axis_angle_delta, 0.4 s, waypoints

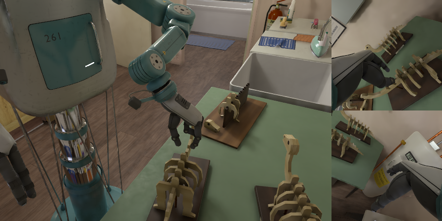R 401 -315 1098, 0 0 -100, 100 0 0, 96, tips 15 -12 123, 21 106 124, 4 106 125. L 526 49 1015, 1 0 -100, -92 -40 -1, 14, tips 15 -27 125, 15 -66 126, 6 -46 64. Base. Camera 825 -382 1446, -55 64 -53, 76 65 0

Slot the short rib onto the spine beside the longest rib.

right position: 0.0 0.0 0.0
left position: -1.3 7.9 3.8; rotation: 0.01 0.07 -1.00 3.7; gripper: 1.8; thumb: 0.0 0.3 0.0; index: 0.0 -0.4 0.0; middle: 0.0 0.1 0.7
